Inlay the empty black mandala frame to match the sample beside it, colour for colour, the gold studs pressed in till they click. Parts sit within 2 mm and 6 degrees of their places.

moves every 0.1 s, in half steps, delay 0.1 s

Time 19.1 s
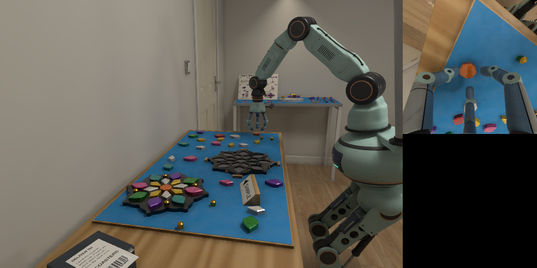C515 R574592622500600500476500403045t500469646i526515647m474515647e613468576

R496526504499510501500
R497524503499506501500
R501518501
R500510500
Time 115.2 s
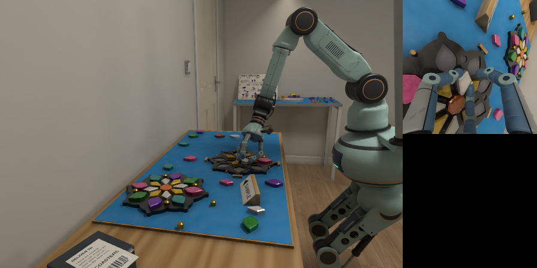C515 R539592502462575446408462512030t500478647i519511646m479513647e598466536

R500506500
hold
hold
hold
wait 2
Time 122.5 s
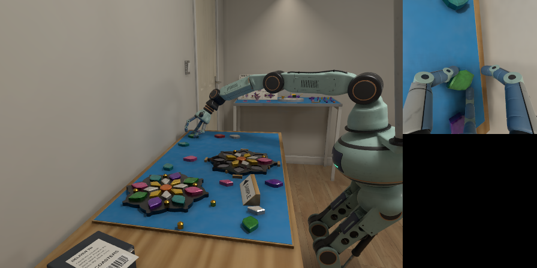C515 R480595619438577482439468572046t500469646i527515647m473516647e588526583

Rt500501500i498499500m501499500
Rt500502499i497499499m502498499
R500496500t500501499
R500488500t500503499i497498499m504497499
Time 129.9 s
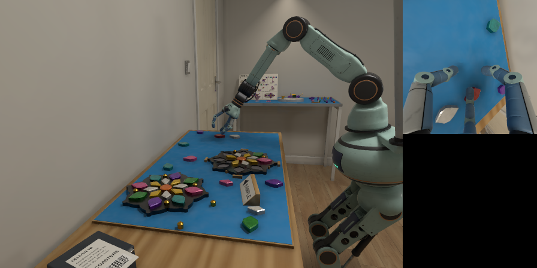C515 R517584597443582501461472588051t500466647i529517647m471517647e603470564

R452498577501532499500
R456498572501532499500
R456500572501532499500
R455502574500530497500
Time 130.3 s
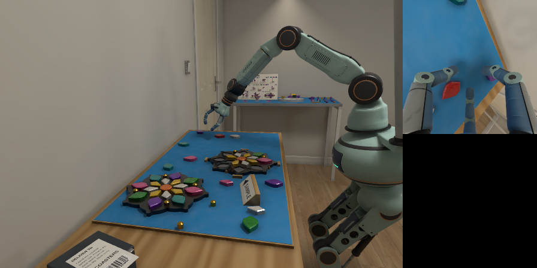C515 R507584615446583515484472595051t500466647i529517647m471517647e598479568

R451506578500532497500
R452512582501534499500
R459522572501530499500
R468528555500522500500
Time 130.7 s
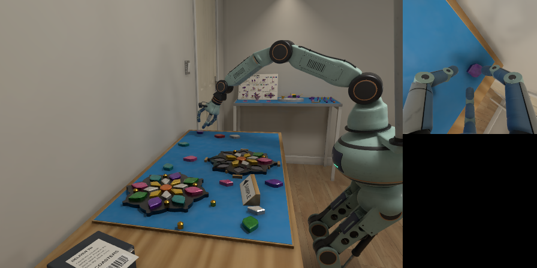C515 R497585632454585526506473596051t500466647i529517647m471517647e591494574

R480524534500514500500
R492516514
R497506503501502501500
R500502500
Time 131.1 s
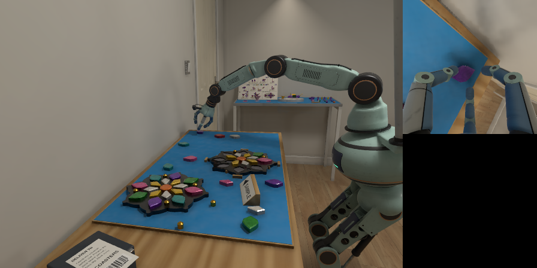C515 R492590641457585531517474595051t500466647i529517647m471517647e588508577

hold
hold
hold
R494506503500502500500t500499500i502501500m499501500
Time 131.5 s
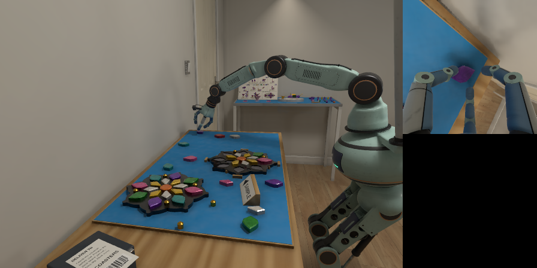C515 R492590641457585532517473595051t500466647i529517647m471517647e588508577

R490514507500504500500
R489520509500506500500
R489522509500506500500m499500500
R492518506
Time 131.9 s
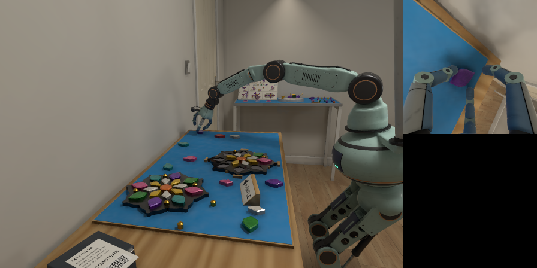C515 R490593642458585533520474594053t500466647i530518647m470518647e587513578

R497514503
R500508500
hold
hold
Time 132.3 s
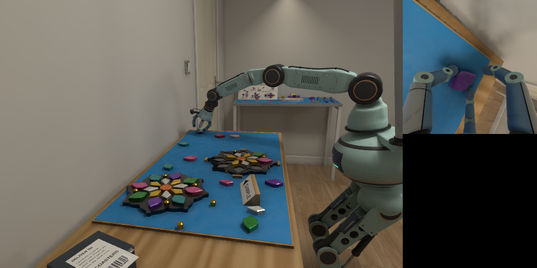C515 R490596643459585533521474594054t500465647i530518647m470517647e586518578

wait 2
Rt500506500i495497500m505497500
hold
Rt500506500i495497500
Rt500502499m501499499
Rt500503499i498498499m504497499
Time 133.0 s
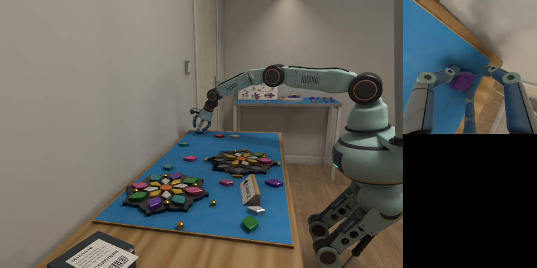C515 R490596643459585533521474594045t500470647i526515647m473516647e586518578

hold
R500496500t500504499i498499499
R500490500
R501472496500498500500
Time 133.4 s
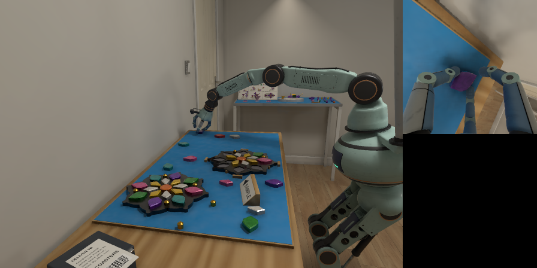C515 R490596643459585533521474594043t500470647i524514646m474516647e586518578

R504452487500494500500
R510446465500484500500
R517458438500472500500
R525472412499460499500
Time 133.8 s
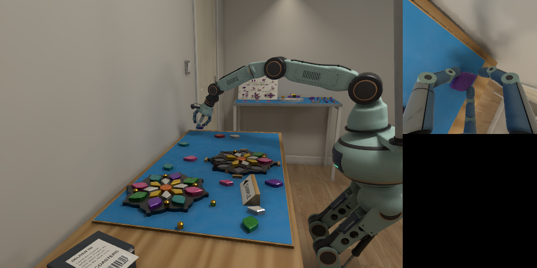C515 R491587639456585531516473595042t500471647i523514646m474517647e588506576

R532488397499452499500
R534498390499448499500
R534500387499446499500
R534500384499446499500m503495498
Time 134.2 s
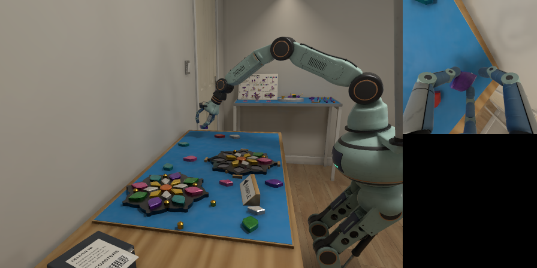C515 R497583617449584515483473595042t500471647i523514646m474517647e593486569

R532500383499446499500
R531502384497446497500
R531502384496444499500
R531502384497444500500
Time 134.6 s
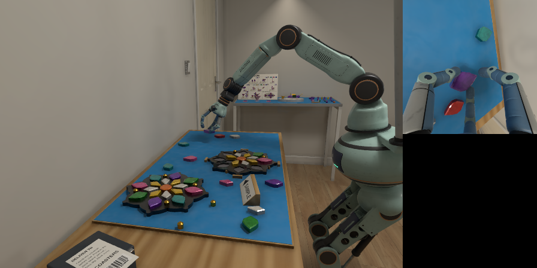C515 R504583592447585495447472580042t500471647i523514646m474516647e597476563

R529500385499446499500
R529500383499446499500
R529500385497446500500
R529502385496444499500
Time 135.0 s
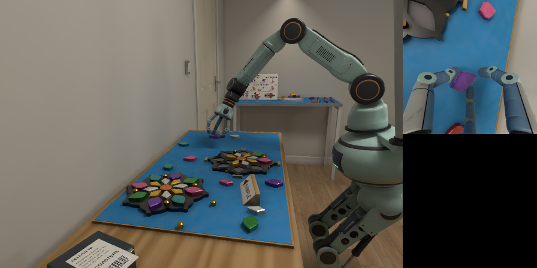C515 R512583565454585474420472553042t500471647i523514646m474516647e598471556

R529500383497444497500
R529500383499446499500
R529500383499446499500
R529500383499444499500
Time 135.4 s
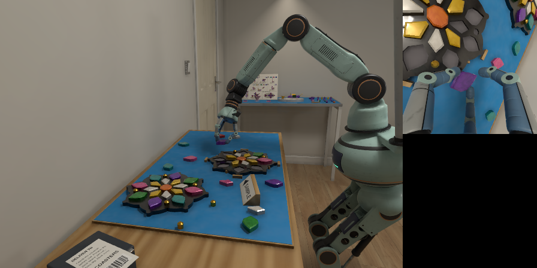C515 R519584540469585458405473517042t500471647i523514646m473516647e598469549

R528500387499446499500
R529502383499446499500
R528502384499448499500
R525506395499452499500
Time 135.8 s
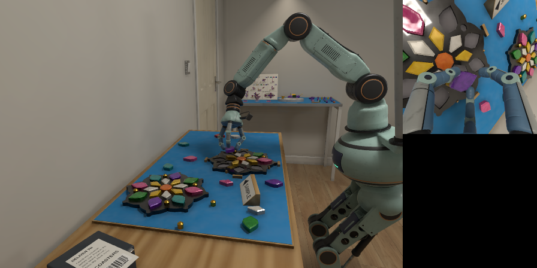C515 R527584514489585449406474477042t500471647i523514646m473516647e595470539

R521514414497460500500
R517526435497470500500
R508534463500484500500
R504532484500494500500
